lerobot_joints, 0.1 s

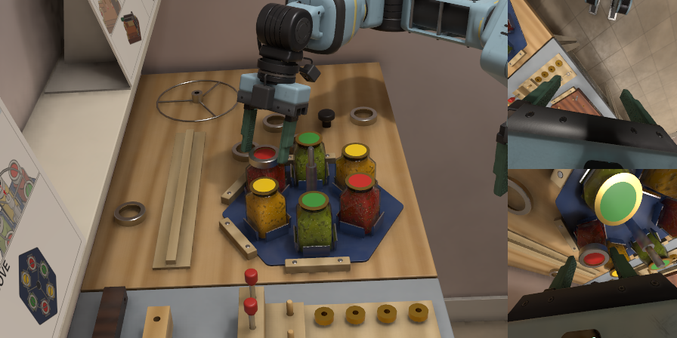R joints -23 79 62 111 88 -80 -4, 422 -538 97, 37 10 -93, -25 97 0, 63. L joints 143 7 -85 88 -66 98 -96, 431 -32 252, 0 0 -100, 0 100 0, 110. Torso joints 390. Base. Camera 1119 285 805, -52 -64 -57, -74 66 -6
{"right_j1.pos": -23.0, "right_j2.pos": 78.6, "right_j3.pos": 62.3, "right_j4.pos": 110.6, "right_j5.pos": 88.5, "right_j6.pos": -80.2, "right_j7.pos": -4.1, "right_grip.pos": 57, "left_j1.pos": 142.9, "left_j2.pos": 7.5, "left_j3.pos": -85.1, "left_j4.pos": 88.1, "left_j5.pos": -65.6, "left_j6.pos": 98.2, "left_j7.pos": -96.4, "left_grip.pos": 100, "t1.pos": 390.1, "forward.pos": 0.0, "left.pos": 0.0, "turn_left.pos": 0.0}

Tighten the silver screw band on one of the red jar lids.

{"right_j1.pos": -23.0, "right_j2.pos": 78.5, "right_j3.pos": 62.3, "right_j4.pos": 110.6, "right_j5.pos": 88.4, "right_j6.pos": -80.2, "right_j7.pos": -5.1, "right_grip.pos": 57, "left_j1.pos": 142.9, "left_j2.pos": 7.4, "left_j3.pos": -85.2, "left_j4.pos": 88.0, "left_j5.pos": -65.6, "left_j6.pos": 98.3, "left_j7.pos": -96.4, "left_grip.pos": 100, "t1.pos": 390.1, "forward.pos": -0.1, "left.pos": 0.0, "turn_left.pos": 0.0}
